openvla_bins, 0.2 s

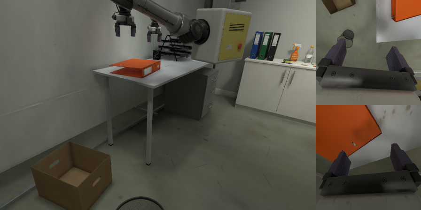R -28 -531 1523, -5 91 40, 77 -23 60, 94. L -195 -430 1127, -5 91 40, 76 -23 60, 94. Camera 1120, 5 -91 -40

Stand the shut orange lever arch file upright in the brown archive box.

113 132 117 128 122 125 255 124 135 113 128 122 125 255
